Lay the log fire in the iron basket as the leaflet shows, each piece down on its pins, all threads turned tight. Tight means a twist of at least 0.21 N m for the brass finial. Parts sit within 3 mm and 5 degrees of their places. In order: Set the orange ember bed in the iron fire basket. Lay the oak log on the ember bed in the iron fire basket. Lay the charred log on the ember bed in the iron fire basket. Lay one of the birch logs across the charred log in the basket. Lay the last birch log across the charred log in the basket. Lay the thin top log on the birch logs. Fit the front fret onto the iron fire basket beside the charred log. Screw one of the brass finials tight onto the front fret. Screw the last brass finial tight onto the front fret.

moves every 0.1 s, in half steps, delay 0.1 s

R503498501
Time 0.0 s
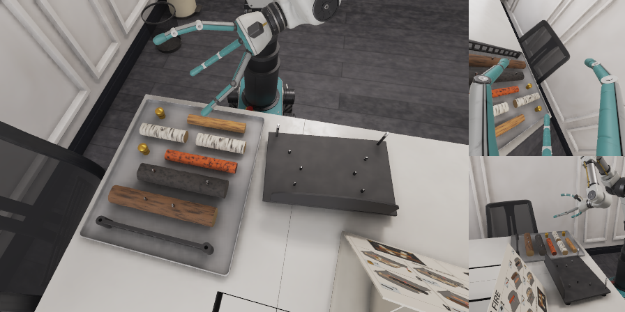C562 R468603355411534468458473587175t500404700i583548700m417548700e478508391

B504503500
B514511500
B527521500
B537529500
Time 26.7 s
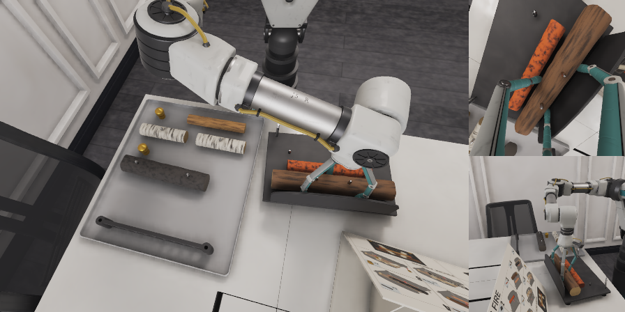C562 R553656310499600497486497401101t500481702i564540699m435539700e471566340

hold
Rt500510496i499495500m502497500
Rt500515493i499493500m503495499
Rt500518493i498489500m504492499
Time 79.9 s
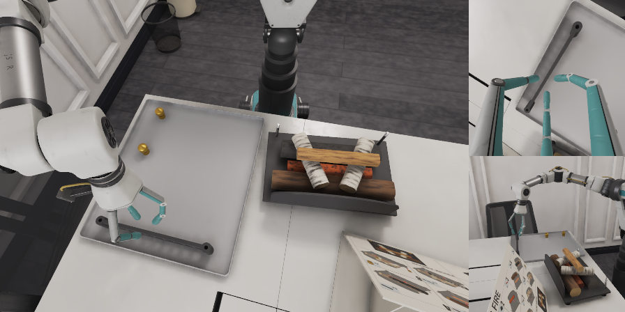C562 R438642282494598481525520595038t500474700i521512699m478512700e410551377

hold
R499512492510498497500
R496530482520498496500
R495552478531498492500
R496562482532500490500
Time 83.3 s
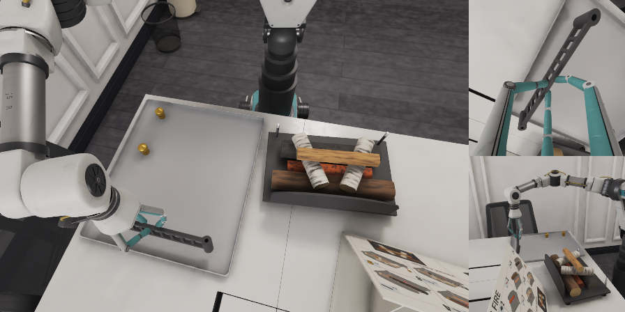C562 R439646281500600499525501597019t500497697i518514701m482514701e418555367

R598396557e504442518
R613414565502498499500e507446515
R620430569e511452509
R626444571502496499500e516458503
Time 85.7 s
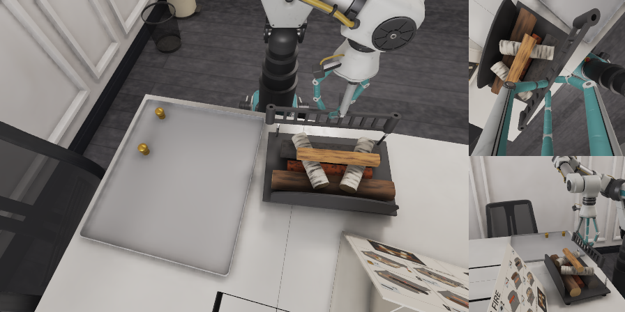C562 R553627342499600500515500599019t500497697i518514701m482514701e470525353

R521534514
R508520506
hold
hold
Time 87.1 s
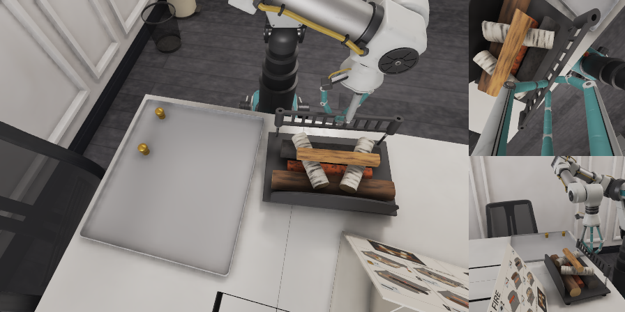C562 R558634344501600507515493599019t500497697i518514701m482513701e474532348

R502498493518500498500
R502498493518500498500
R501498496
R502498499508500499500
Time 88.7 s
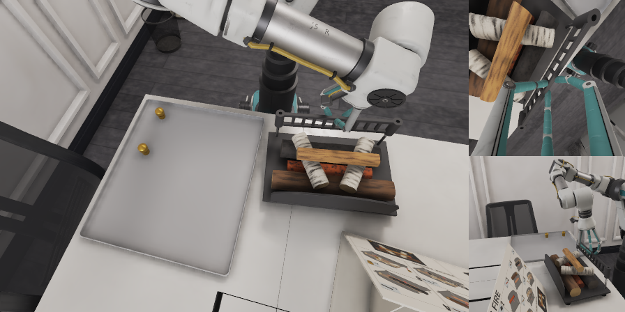C562 R558636343502598520514480597019t500497697i518513701m482513701e473540345

R503506501
R503504501
hold
hold
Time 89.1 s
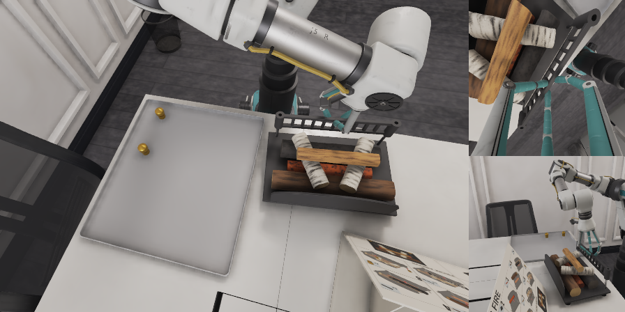C562 R558638343502598520514480597019t500497697i518513701m482513701e473541345

hold
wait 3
R501504502494500502500
R501514504486500502500
R502528506480500502500
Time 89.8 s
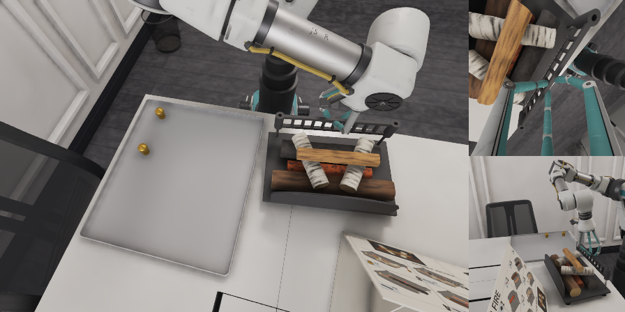C562 R558639343502598519514481597019t500497697i518513701m482513701e473541345

R504536507476500503500
R502544508474500504500
R500548506476500503500
R498552507482500504500t500515495i500494497m501494498
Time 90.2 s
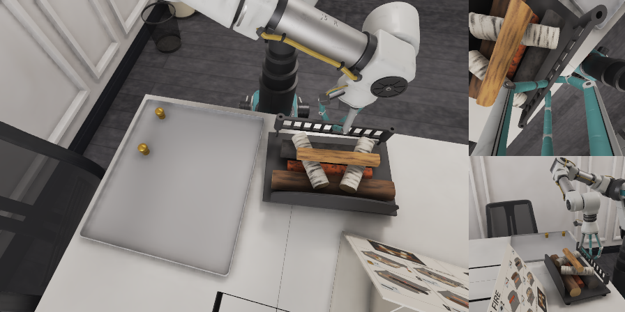C562 R558645343500600505514495599017t500498697i517511701m482512700e477537346

R501538504t500519493i500495496m501494497
R501520504t500521492i500493496m502492497e513498500
R502512506498500501500t500523490i499488496m502487497e508500499
Rt500524488i498484497m502482497
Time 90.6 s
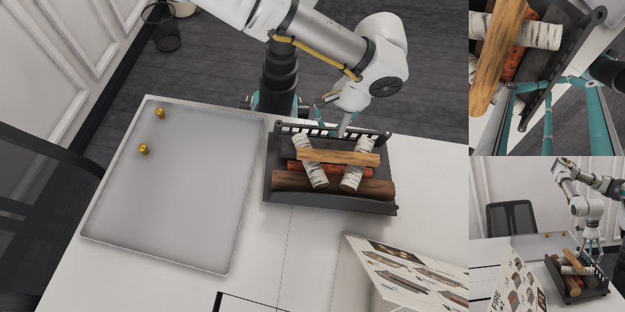C562 R558651343499600500514500599018t500500697i518514699m482514699e480537346

Rt500525487i497480497m503478496
hold
hold
hold
Rt500484502i511507500m489507500
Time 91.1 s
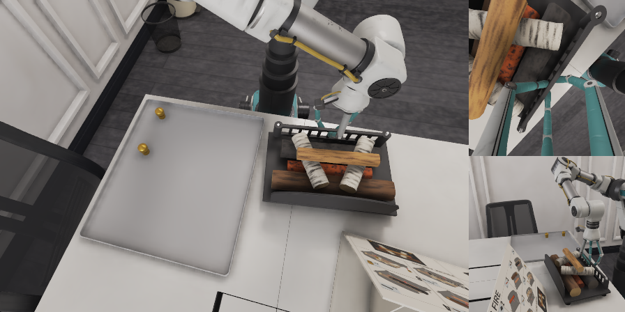C562 R558652343499600500514500599017t500499697i518513699m482513699e480537346

Rt500486501i515509500m485509500
Rt500486500i515509499m485509499
R500502500t500486501i508505500
Rt500494501i499499500m501498500
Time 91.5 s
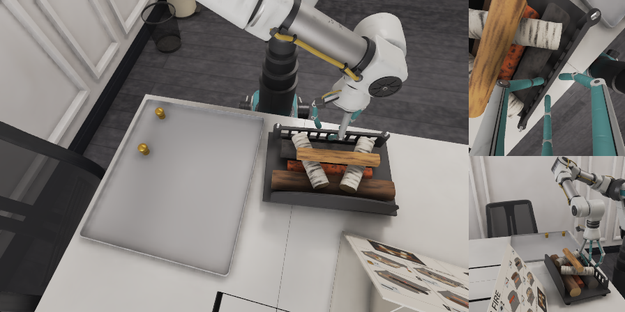C562 R558651343499600500514500599047t500485698i531520699m469520699e480537346

Rt500499501i496496500m504496501
Rt500503501i496496500
Ri498497500
Rm501499500
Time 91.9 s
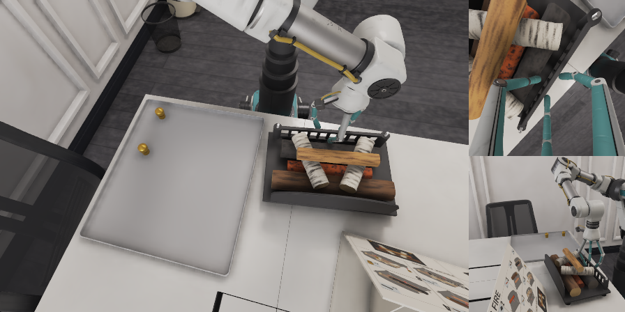C562 R558652343499600501514500599047t500479700i530518699m471518699e480537346

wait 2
R503466501498500501500t500493499i494497500m505496500
R497432503494498500500
R471406503483492499500t500495500
R438402503470486499500m502499500
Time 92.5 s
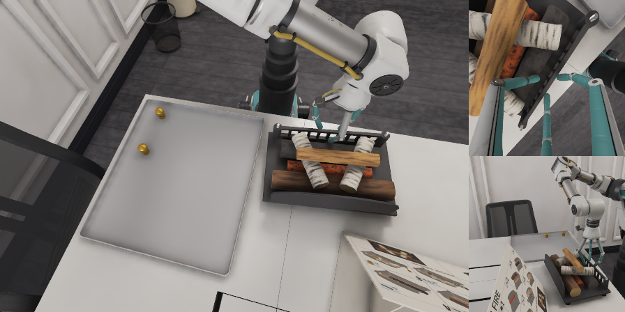C562 R558649343499600500514500599044t500474699i525515699m474515699e479535347

R400424496462482499500
R376452485456478501500
R363478472458474505500e392440564
R359490461460472506500
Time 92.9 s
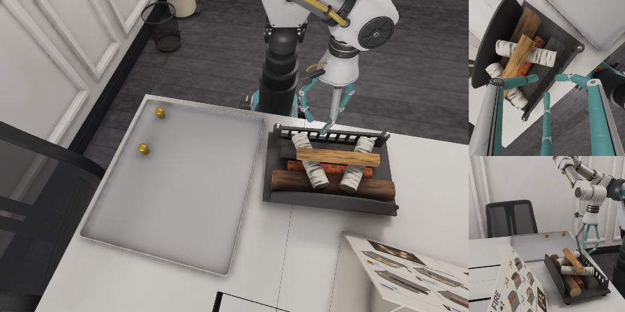C562 R545636341500598482506518598042t500473700i524514699m476514699e467522355

R360496454461468510500
R360498450464464512500e384486564
R359500452466460517500e378502564
R358500455468456519500e352536570
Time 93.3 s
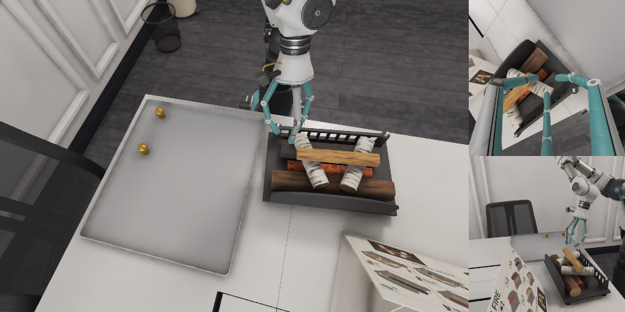C562 R523635333502592462489538592042t500473700i524514699m476514699e449516365

R356500464474454523500e323576577
R353500473481454525500e303608598
R349500487486454528500e304632623
R348500502493454530500e318646648
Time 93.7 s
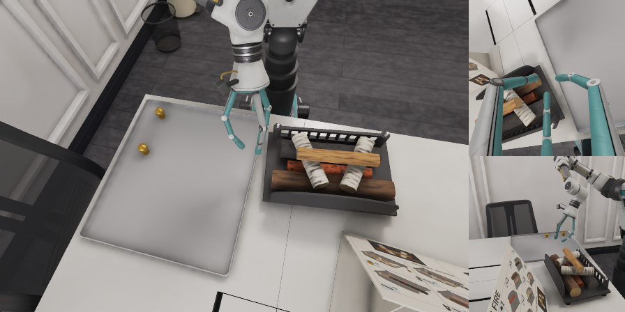C562 R501635326504586449463548579042t500473700i524514699m476514699e424524377

R350500518500454534500e342648662
R353500532508454533500e374644670
R356502544517456532500e404626667
R359504551520458531500
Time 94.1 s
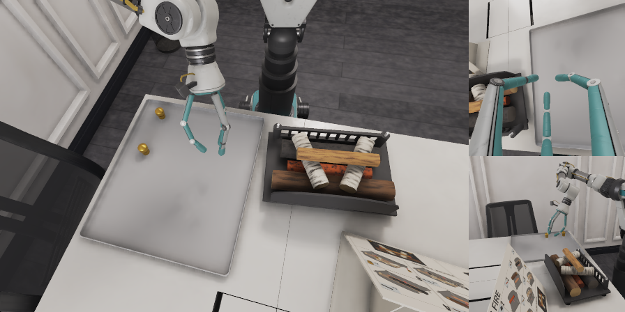C562 R477635327503586449438542566042t500473700i524514699m476514699e398546400

R363504556524462530500
R363506558526466528500
R365510558527470525500
R364516554528474523500
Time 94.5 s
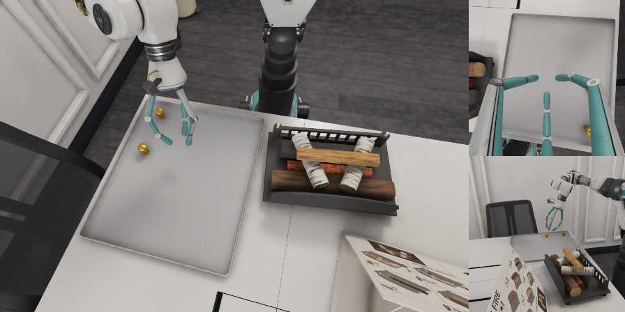C562 R454636336498591459420523555042t500473700i524514699m476514699e389562423

R364524547529476520500
R367534538529480520500
R388546523526484517500
R414552513523488514500
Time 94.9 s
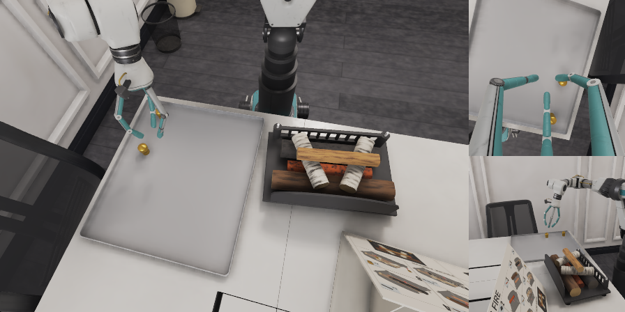C562 R433640344493596473412507546042t500473700i524514699m476514699e388572437

R449542506516494510500
hold
R492508502
hold
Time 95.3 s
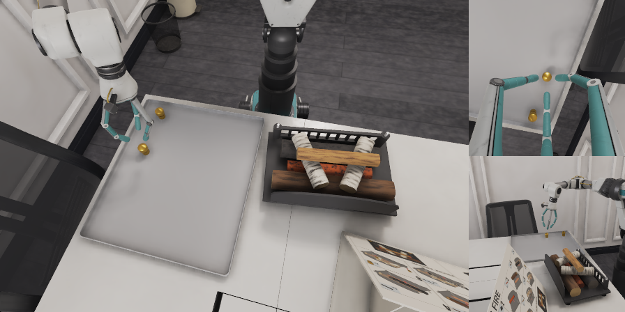C562 R421647346489598483409497542042t500473700i524514699m476514699e388573438

hold
hold
hold
R496512493509500495500
R491530484519500488500
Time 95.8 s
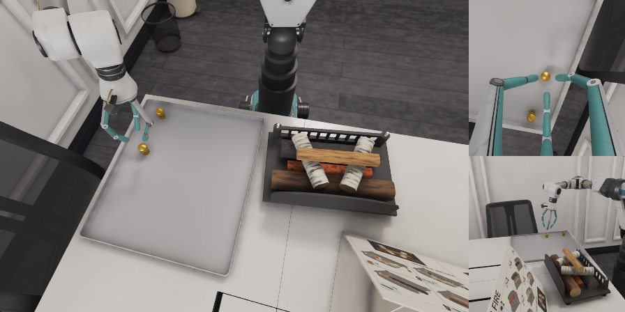C562 R421647347488598483409497542042t500473700i524514699m476514699e388573438

R488550481528500483500
R491562484529500480500
R495560491522500485500
R499556496
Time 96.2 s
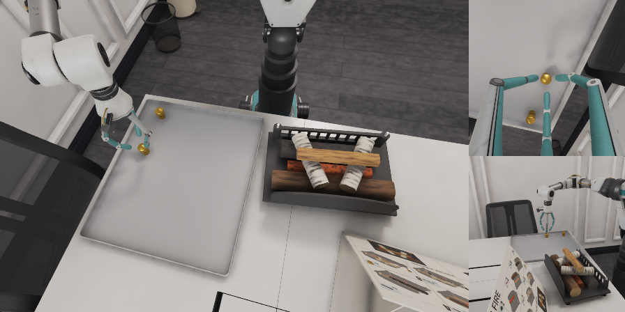C562 R419657345498600498409499542042t500473700i524514699m476514699e388569428

R503544501
R503534501
hold
hold
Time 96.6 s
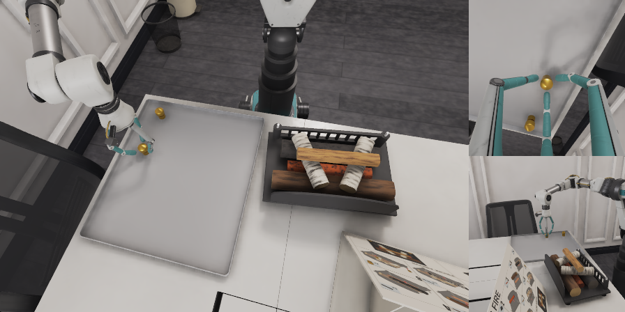C562 R420663345500600500409500542042t500473700i524514699m476514699e388569426

R501502502
hold
hold
hold
Rt500503500i498498500m502499500
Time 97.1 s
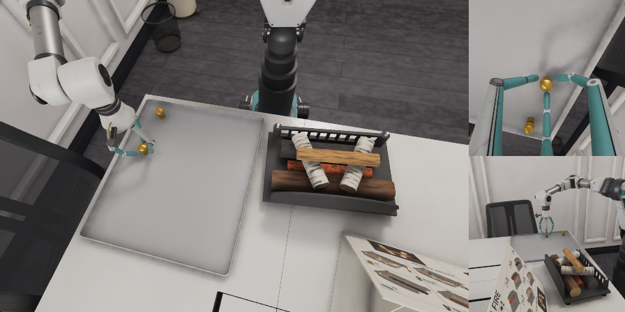C562 R419664345500600500409500542042t500473700i524514699m476514699e388569425

Rt500508500i493496500m507496500
Rt500511500i490494500m510494500
Rt500504499i495497499m506497499
Rt500507497i491495496m510494496
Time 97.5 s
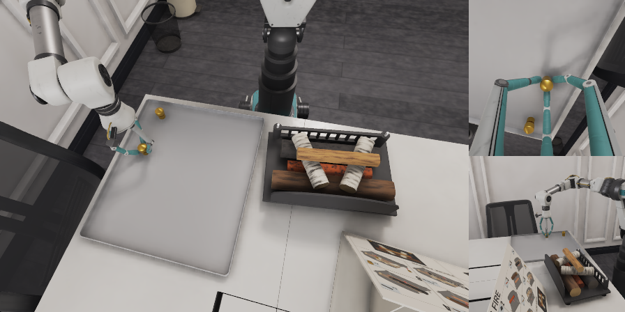C562 R419664345500600500409500542026t500481700i516510699m483510700e388569425

Rt500512495i486491494m516490493
R503492501i486492495m515491494
R504476501
R507456502
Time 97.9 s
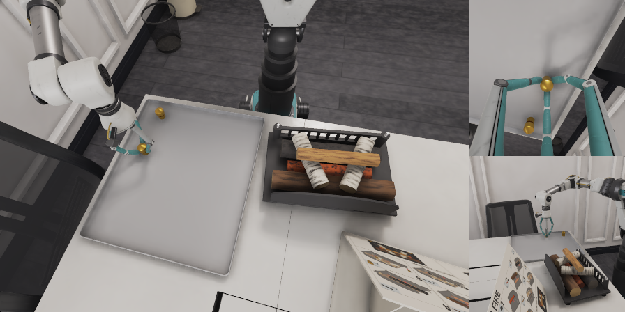C562 R419663345500600500409500542024t500482698i515509698m485510699e388569426

R520428502500494500500m514490495
R538404501500488500500
R568396502500478500500
R596398499501468502500
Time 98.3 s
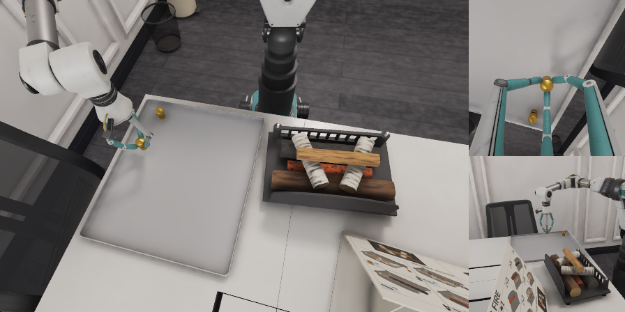C562 R422653345500600500408500539024t500482698i515509698m484510699e388568426

R620412500501458502500
R636426499501452502500
R645442500502446499500
R651454500502440499500
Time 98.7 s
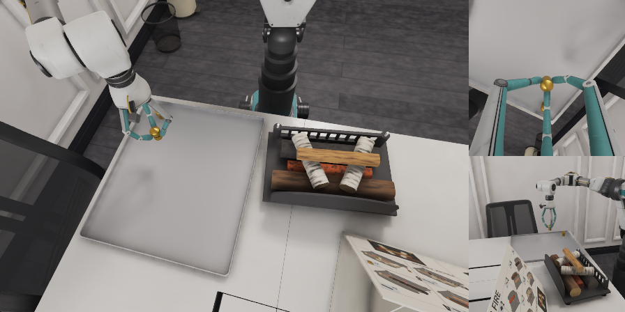C562 R443639344499600500401499514024t500482698i515509698m484510699e391561415

R653464500502432499500e537456398
R655470499501422497500e546456393
R655476499499414498500e557456389
R655480499499408498500e567460386
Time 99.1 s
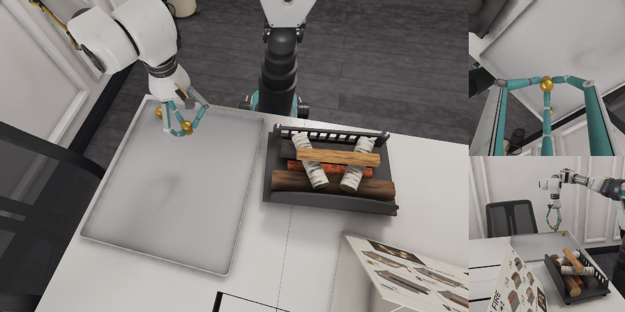C562 R463635343499600500402499481024t500482698i515509698m484510699e395556402

R657486500499400498500e578464383
R657488500502394499500e583466384
R657490500502388499500
R656492501502386499500
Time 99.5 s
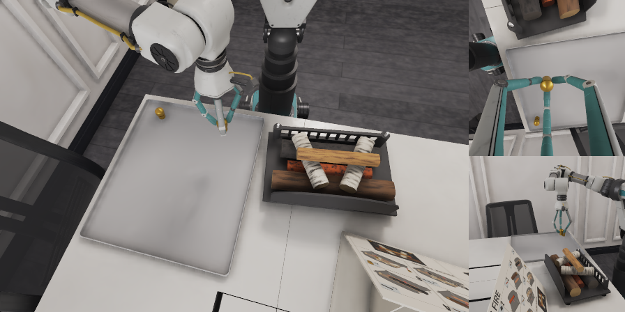C562 R487633342499600500425499433024t500482698i515509698m484510699e407549383

R656496501501384497500i487491495m514489494
R655496499501384497500e615494400
R655498499499386498500
R657498498499388498500
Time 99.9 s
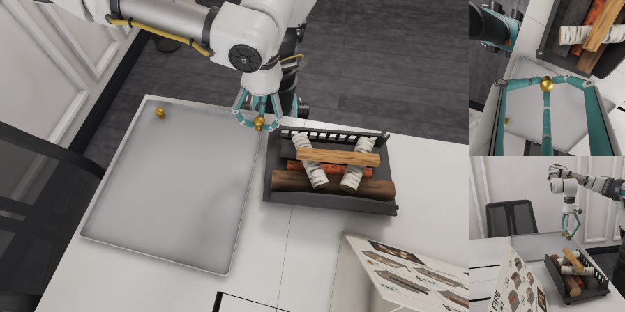C562 R511632342499600501478500402024t500481698i515509698m484509699e425546364

R657500500499392498500
R657500500499398498500e633514430
R657502500499404498500e643512440
R657500500499412498500
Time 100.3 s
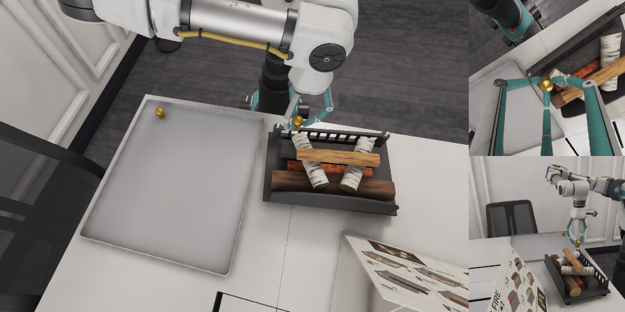C562 R535633341499600500535501406024t500481698i515509698m484509699e446547351

R657502500500420500500
R657504500500428500500
R657506500499436498500
R656508501499442498500e643524486
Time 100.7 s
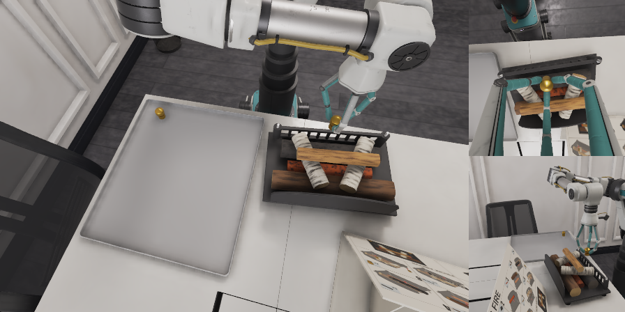C562 R562634340499600501574501432024t500481698i515509698m484509699e475550342

R653510500499450498500e646522496
R647514500499456498500
R628518501499466498500
R603520501499476498500
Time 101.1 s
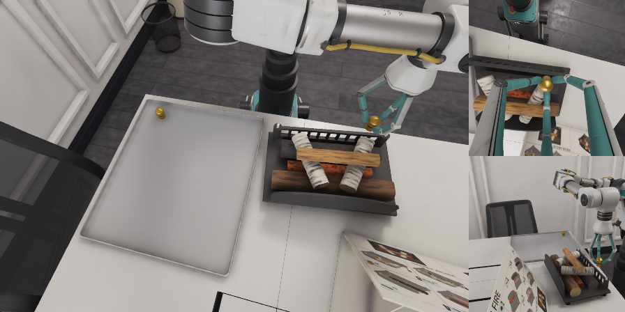C562 R582635339499600501587501451024t500481698i515509698m484509699e492552341

R570520501497486499500
R542522501
R521518502
hold
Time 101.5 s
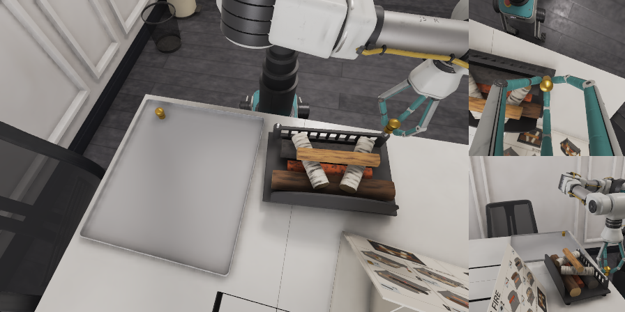C562 R594640339499600500591501458024t500481698i515509698m484509699e506557343

hold
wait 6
R499496503
hold
hold
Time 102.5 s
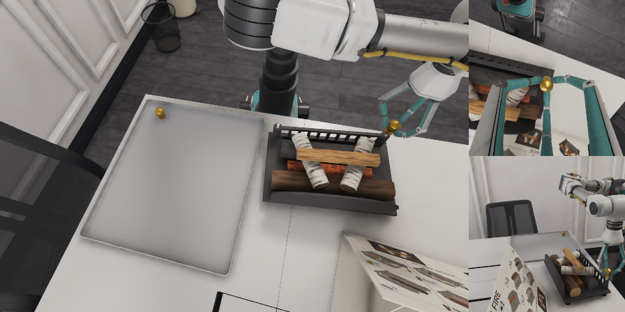C562 R594640339500600500591500458024t500481698i515509698m484509699e506557343

Rt500510497i488490495
hold
hold
R498500501
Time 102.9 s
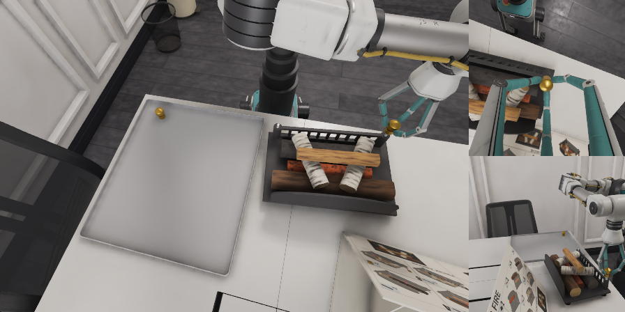C562 R594640339500600500591500458024t500481698i516508698m484509698e506557343

R498502501
R498506501
R501508502
R501508502
R501508502
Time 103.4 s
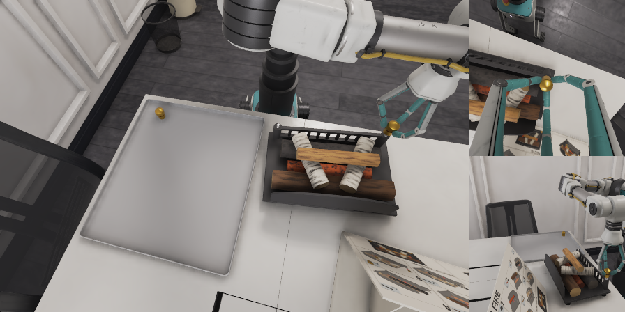C562 R594641339500600500591500458024t500481698i516508698m484509698e506558342

hold
R501502502
Ri487493495
hold
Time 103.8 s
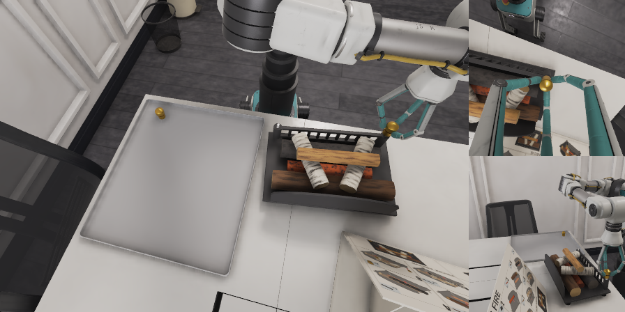C562 R594642339500600500591500458024t500480698i516508698m484508698e506558342

hold
R501504502t500509498i490493497m512491495
R501508502t500508498i491494497m510492495
R501512502t500508499i492495498m509493496
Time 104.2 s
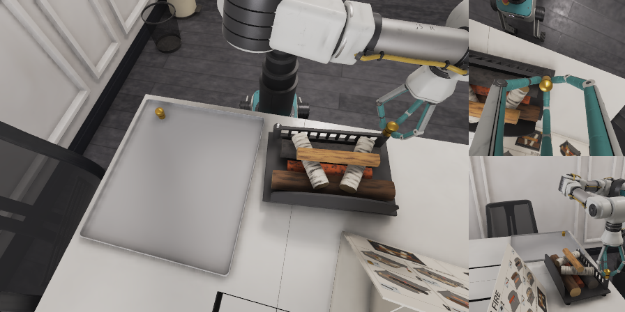C562 R594642339500600500591500458024t500480698i515508698m484508698e506558342

R501512502500506500500t500507499i493496498
R501510502500542500500i495496498m508495497
R501502502500586500500t500508498m507494498
R499498503500620500500m507494498e501488502
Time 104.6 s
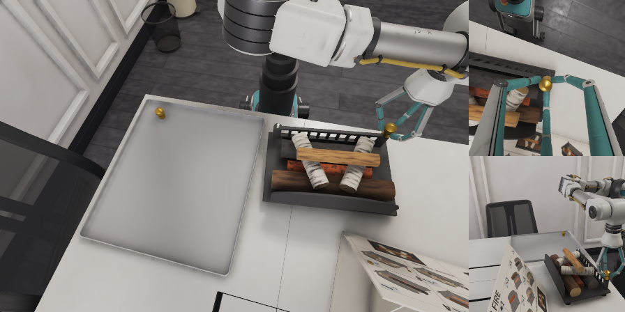C562 R594644339500600500589500454024t500480699i516508698m484508698e506559342

R501500502500638500500t500507498
R501498502500642500500
R501498502500646500500e504476505
R501498502498646501500m507494498
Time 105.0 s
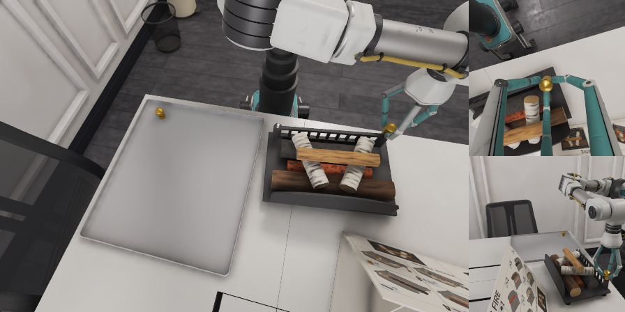C562 R594644339500600500541500409024t500480699i516508698m484508698e506557343

R501498502498646501500
R501498502498646501500
R501500502500646500500
R501500502500648500500
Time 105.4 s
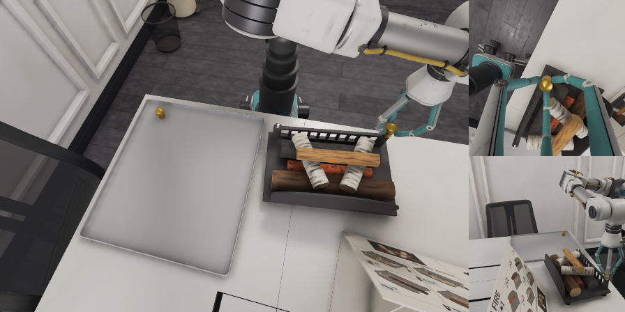C562 R594644339499600500457500410025t500480699i516508698m484508698e507552344

R501498502498648501500
R501498502498648501500
R501498502498646501500i493496498m505493497e507470510
R501498502498646501500
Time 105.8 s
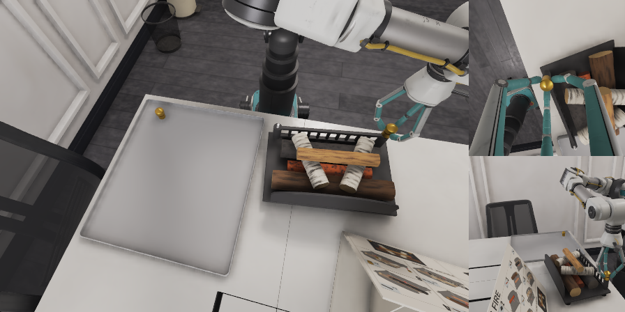C562 R594644339499600500409500458025t500480699i517508698m485509698e508549345

R501498502498646501500
R501498502498648501500
R500498500498648501500
R500498500500648500500e509466514
